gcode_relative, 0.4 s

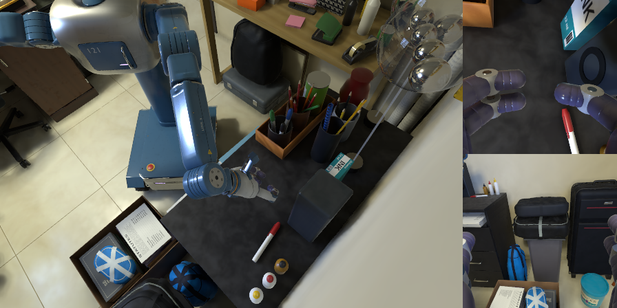R 548 -525 178, 63 77 -6, 77 -63 0, 126, tips 0 -75 146, 12 74 147, -12 74 147. L 620 509 134, -28 61 -74, 77 60 20, 25, tips 0 22 129, 12 -20 130, -12 -20 130. Camera 921 461 831, -50 -6 -87, 0 100 -7

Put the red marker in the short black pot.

T2 G91 G1 X35.0 Y-6.5 Z-32.1 A-11.3 B-11.9 C2.3 S25.1
